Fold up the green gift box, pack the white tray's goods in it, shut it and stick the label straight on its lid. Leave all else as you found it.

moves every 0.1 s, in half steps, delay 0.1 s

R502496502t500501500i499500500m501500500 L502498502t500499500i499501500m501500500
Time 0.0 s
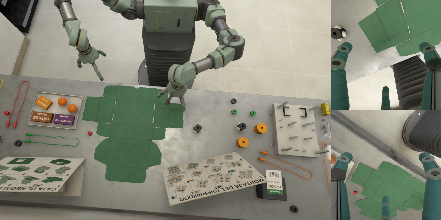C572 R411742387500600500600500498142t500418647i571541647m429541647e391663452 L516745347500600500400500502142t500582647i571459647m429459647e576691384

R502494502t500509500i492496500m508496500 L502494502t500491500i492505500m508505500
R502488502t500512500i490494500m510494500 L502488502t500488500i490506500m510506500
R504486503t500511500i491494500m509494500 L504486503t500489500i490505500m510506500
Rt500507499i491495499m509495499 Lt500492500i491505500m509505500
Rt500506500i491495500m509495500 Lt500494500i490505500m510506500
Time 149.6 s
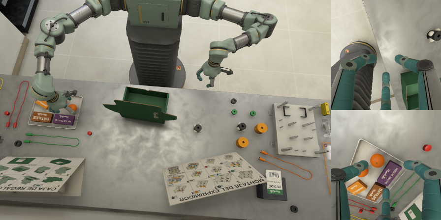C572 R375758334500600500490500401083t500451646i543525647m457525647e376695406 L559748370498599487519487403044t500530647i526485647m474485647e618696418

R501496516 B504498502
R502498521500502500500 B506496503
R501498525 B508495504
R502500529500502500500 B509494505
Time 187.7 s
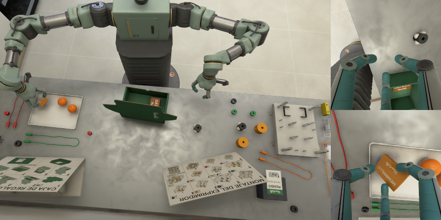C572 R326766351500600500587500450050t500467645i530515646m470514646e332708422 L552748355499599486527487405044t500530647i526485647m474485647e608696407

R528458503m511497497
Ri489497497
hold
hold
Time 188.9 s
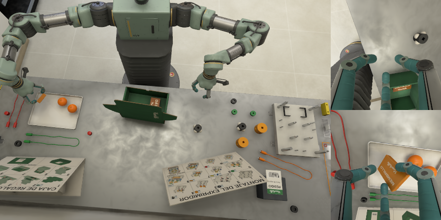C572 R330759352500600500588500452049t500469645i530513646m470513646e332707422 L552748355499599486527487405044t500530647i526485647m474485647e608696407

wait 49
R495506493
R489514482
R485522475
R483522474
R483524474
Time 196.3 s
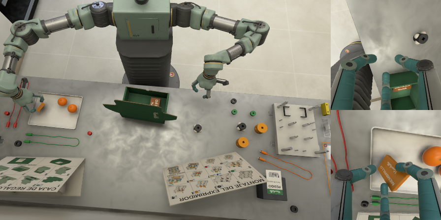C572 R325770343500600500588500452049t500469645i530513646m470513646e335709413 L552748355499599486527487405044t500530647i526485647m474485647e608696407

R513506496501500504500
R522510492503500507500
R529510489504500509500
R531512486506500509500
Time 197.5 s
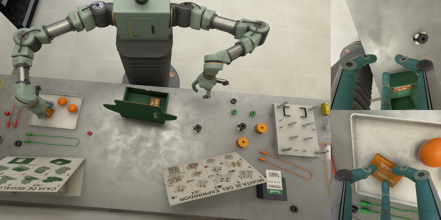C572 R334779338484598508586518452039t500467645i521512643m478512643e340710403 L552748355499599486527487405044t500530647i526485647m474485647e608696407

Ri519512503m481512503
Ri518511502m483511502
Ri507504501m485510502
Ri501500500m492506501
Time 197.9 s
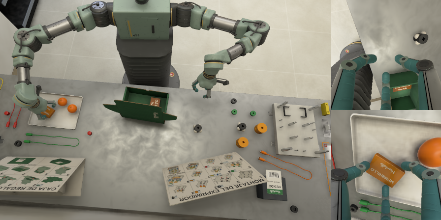C572 R335779338484598508586518452078t500454647i542524647m460523647e340710403 L553748355499599486527487405044t500530647i526485647m474485647e608696407

Ri498499500m501499500
Rm504497500
hold
hold
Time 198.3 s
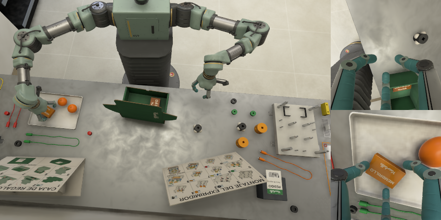C572 R334779338484598508586518453080t500453647i541524647m458524647e340710403 L552748355499599486527487405044t500530647i526485647m474485647e608696407

R499492504498500498500t500499500
R488470508492502486500
R479446514487502473500
R477444516485502473500
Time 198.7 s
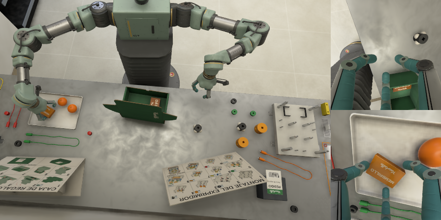C572 R333776338489599506587512452079t500453647i541524647m459524647e338709407 L553748355499599486527487405044t500530647i526485647m474485647e608696407

R485462513489502482500
R495482505
R500492502498500498500
hold
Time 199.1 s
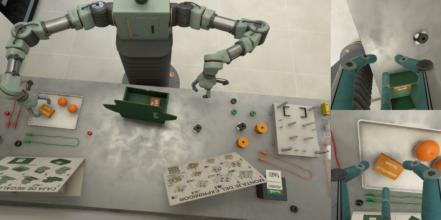C572 R331770340500600500587500450079t500453647i541524647m459524647e336709410 L552748355499599486527487405044t500530647i526485647m474485647e608696407

hold
R502496502
R502500502t500498500i501501500m499501500
R504526499
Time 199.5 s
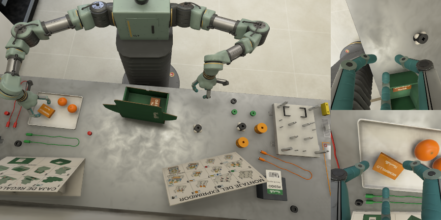C572 R331770340500600500587500451079t500453647i541524647m459524647e336709411 L552748355499599486527487405044t500530647i526485647m474485647e608696407

R505554495t500499500
R505568495
R502560498
R502536502e506508491
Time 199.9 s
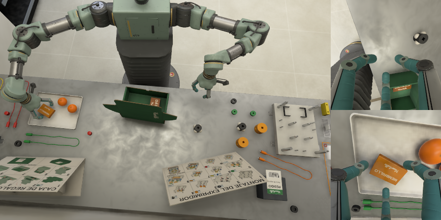C572 R332780339500600500587500451081t500451647i542525647m458524647e337713409 L552748355499599486527487405044t500530647i526485647m474485647e608696407

hold
hold
Rt500504500i497498500m504498500
Rt500505500i496497500
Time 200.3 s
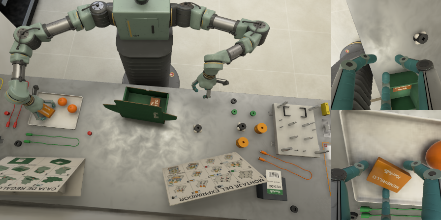C572 R331783339500600500587500451081t500451647i542525647m458524647e337713409 L553748355499599486527487405044t500530647i526485647m474485647e608696407

Rt500505500m504497500
Rt500505500i496497500m504497500
Rt500505500i496497500m505497500
Rt500505500i496497500
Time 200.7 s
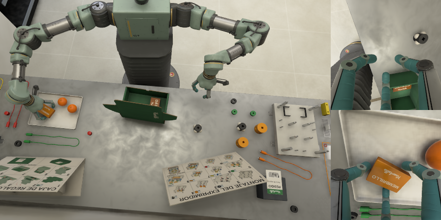C572 R332783339500600500587500451071t500458647i538522647m462522647e337713409 L553748355499599486527487405044t500530647i526485647m474485647e608696407

Rt500506500i495498500m505497500
Rt500506500i495498500m505497500
Rt500506500i495498500m505497500
Rt500502499i497498499m503498499
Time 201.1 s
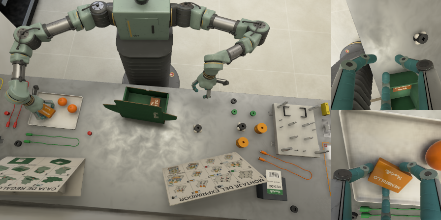C572 R332783339500600500587500451061t500464647i534520647m466520647e337713409 L553748355499599486527487405044t500530647i526485647m474485647e608696407

Rt500506498i492495498m508495498
Rt500510497i486492496m514492496
Rt500511497i485492496m516492496
hold
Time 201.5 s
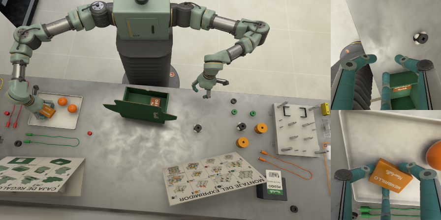C572 R332783339500600500587500451058t500466646i533519646m467519647e337713409 L552748355499599486527487405044t500530647i526485647m474485647e608696407

Rm515492496
hold
hold
hold
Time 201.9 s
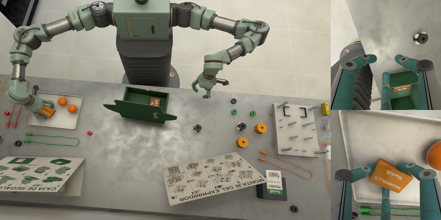C572 R332783339500600500587500451057t500466646i533519646m467519647e337713409 L552748355499599486527487405044t500530647i526485647m474485647e608696407

hold
hold
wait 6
R502470502
R502442502
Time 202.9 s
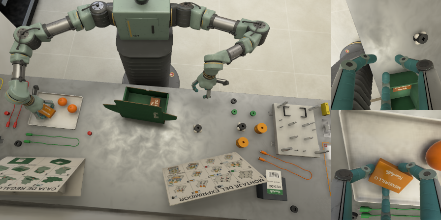C572 R332783339500600500587500451057t500466646i533519646m467518647e337712409 L552748355499599486527487405044t500530647i526485647m474485647e608696407

R502412500
R504398503m515493496
R515396505
R534406513500498500500
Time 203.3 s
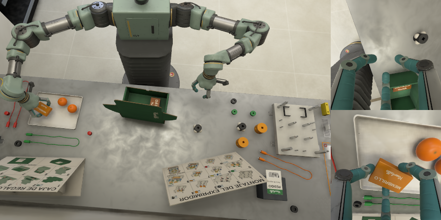C572 R332768339500600499587500451057t500466646i533519646m468519647e336707410 L552748355499599486527487405044t500530647i526485647m474485647e608696407

R567434521500494500500
R596464529500492500500
R615486535502490500500e498486508
R623494536502488500500
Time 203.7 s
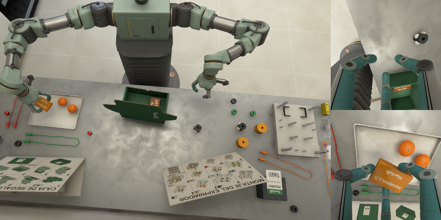C572 R345758342500600499589500454057t500466646i533519646m468519647e335704413 L552748355499599486527487405044t500530647i526485647m474485647e608696407

R627496537500488498500
R627498537500488498500
R627498537500488498500
R627496537500488498500
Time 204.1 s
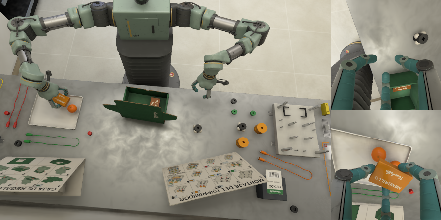C572 R368758348500600499592500461057t500466646i533519646m468519647e336702411 L553748355499599486527487405044t500530647i526485647m474485647e608696407

R627496537500490498500
R627496537500490498500
R626498535500490500500
R624498531500488500500e548466432
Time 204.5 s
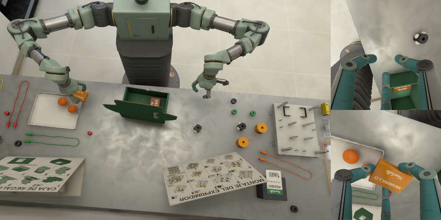C572 R391757355500600499594500467057t500466646i533519646m468519647e341698403 L553748355499599486527487405044t500530647i526485647m474485647e608696407

R622498522500490498500i485494496
R618496511500492498500
R615496498500494498500
R614496490500494498500
